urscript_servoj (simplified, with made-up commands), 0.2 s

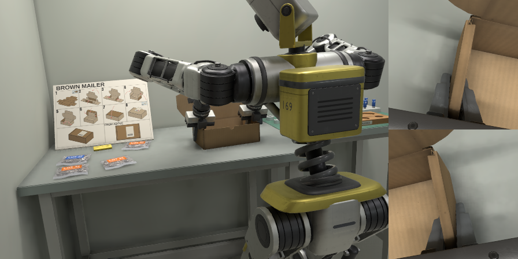R joints 105 18 -124 94 75 -54 83, 531 -67 29, 42 2 -91, 1 -100 -1, 9. L joints 104 34 -123 101 68 -58 77, 528 164 28, 44 6 -90, 1 -100 -6, 11. Torso joints 337. Base. Camera -792 494 386, 95 -23 -23, -25 -97 -7
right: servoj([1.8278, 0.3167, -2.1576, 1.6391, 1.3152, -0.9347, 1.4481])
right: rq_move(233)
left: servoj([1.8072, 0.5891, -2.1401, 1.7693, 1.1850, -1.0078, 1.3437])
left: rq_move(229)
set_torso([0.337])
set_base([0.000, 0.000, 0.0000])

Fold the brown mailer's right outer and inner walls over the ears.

right: servoj([1.8245, 0.3247, -2.1530, 1.6362, 1.3170, -0.9255, 1.4413])
right: rq_move(245)
left: servoj([1.7841, 0.5497, -2.1607, 1.7423, 1.1701, -1.0328, 1.3608])
left: rq_move(252)
set_base([0.000, 0.000, 0.0001])
